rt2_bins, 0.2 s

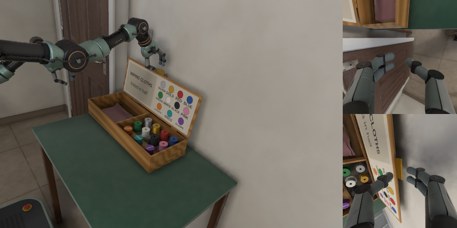R 820 -148 363, 58 1 -81, 81 2 58, 28, tips 0 -23 145, 12 22 146, -12 22 147. L 493 233 188, 50 -6 -86, -87 -1 -50, 24, tips 0 21 145, 12 -20 146, -12 -20 147. Base. Camera 115 -1012 736, 61 62 -50, 76 -64 13

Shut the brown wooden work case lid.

0 135 129 123 128 130 128 198 128 128 128 128 128 128 128 128 128 128 128 128 128 128 128 206 128 128 128 128 128 128 128 128 128 128 128 128
